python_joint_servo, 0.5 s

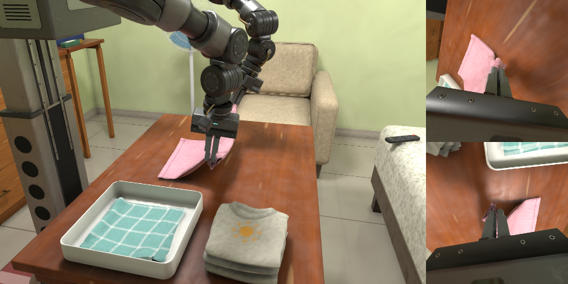R joints 83 19 -116 82 -62 6 57, 510 -171 107, -15 6 -99, -98 -12 14, 4. L joints 82 17 -115 65 -64 32 75, 513 160 128, -39 -26 -88, 81 36 -47, 3. Torso joints 835. Camera 677 -901 510, -19 88 -44, 98 21 0
right.servo_j([1.441, 0.325, -2.026, 1.424, -1.075, 0.105, 0.998])
right.gripper.move(0.004)
left.servo_j([1.423, 0.293, -2.015, 1.130, -1.120, 0.560, 1.316])
left.gripper.move(0.003)
torso.move(0.835)

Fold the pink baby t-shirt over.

right.servo_j([1.511, 0.417, -1.970, 1.568, -1.117, 0.221, 1.102])
right.gripper.move(0.006)
left.servo_j([1.491, 0.414, -1.951, 1.423, -1.124, 0.456, 1.314])
left.gripper.move(0.001)
